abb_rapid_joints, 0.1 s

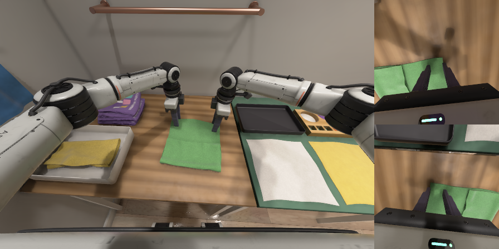R joints 82 26 -93 74 86 -79 -33, 546 -137 796, 1 5 -100, -99 14 0, 40. L joints 82 7 -92 51 87 -81 -54, 580 52 795, 0 -5 -100, 99 -14 0, 40. Torso joints 315. Base. Head 0 50. Camera 146 0 1280, 64 0 -76, 0 -100 0
T_ROB_R: MoveAbsJ [81.8,26.3,-92.8,74.4,86.3,-79.3,-33.3], vmax, fine, tool0;
T_ROB_R: g_MoveTo 40.4;
T_ROB_L: MoveAbsJ [81.5,6.9,-91.7,50.9,87.5,-80.9,-53.9], vmax, fine, tool0;
T_ROB_L: g_MoveTo 39.8;
Set_torso [315.0];
Set_base [0.0,0.0,0.0];
Set_head [0.1,50.0];

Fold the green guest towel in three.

T_ROB_R: MoveAbsJ [81.4,26.3,-93.0,74.6,86.0,-78.8,-33.2], vmax, fine, tool0;
T_ROB_R: g_MoveTo 34.4;
T_ROB_L: MoveAbsJ [81.2,7.1,-91.8,51.3,87.3,-80.5,-53.7], vmax, fine, tool0;
T_ROB_L: g_MoveTo 34.8;
